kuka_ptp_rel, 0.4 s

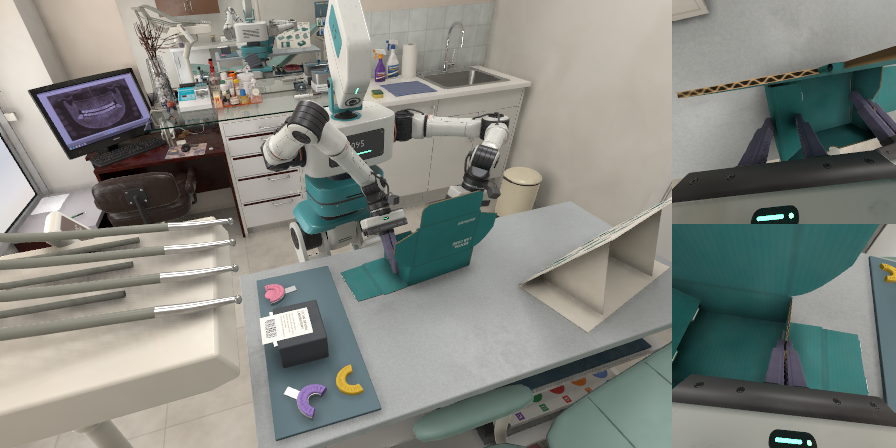R joints 127 -1 -133 122 63 -59 135, 457 -37 20, 64 -4 -77, -6 -100 0, 3. L joints 95 46 -89 101 -78 84 -129, 462 159 66, -1 -23 -97, -6 -97 23, 42. Torso joints 300. Base. Camera 1100 -512 742, -75 33 -58, 43 90 -4

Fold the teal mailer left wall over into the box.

R: PTP_REL {A1 0.08, A2 0.08, A3 0.03, A4 0.05, A5 0.05, A6 0.03, A7 -0.06}
R: GRIP(0.0)
L: PTP_REL {A1 2.83, A2 -9.14, A3 -7.06, A4 -0.94, A5 -6.92, A6 4.97, A7 7.95}
L: GRIP(35.2)
